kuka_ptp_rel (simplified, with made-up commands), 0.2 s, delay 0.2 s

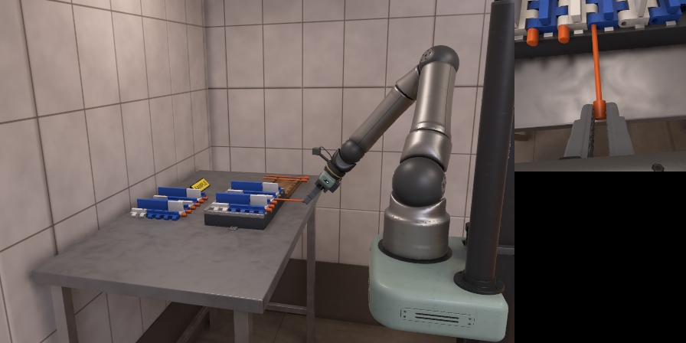R joints 108 44 50 124 29 11 -98, 347 -385 54, 64 -1 -77, -2 -100 0, 11. Torso joints 531. Base. Camera 149 1017 507, 25 -94 -24, -97 -25 -2

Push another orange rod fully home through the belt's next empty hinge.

PTP_REL {A1 -5.53, A2 0.34, A3 -1.91, A4 -2.82, A5 0.51, A6 -0.65, A7 2.73}
GRIP(0.4)
